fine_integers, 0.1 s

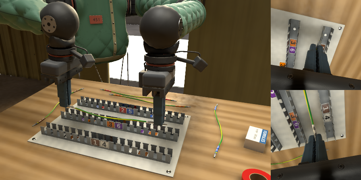R 769 -393 888, -5 -3 -100, 64 -77 0, 3. L 968 -230 887, 9 -3 -100, 63 -77 8, 3. Camera 1369 -534 1177, -79 47 -40, 51 86 1
76855,-39265,88752,29368,10717,-836,307,96845,-22952,88739,28983,10452,1130,301

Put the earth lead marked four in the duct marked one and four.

78397,-42248,86914,29314,10572,-1018,0,98346,-25616,86906,28876,10406,1424,0
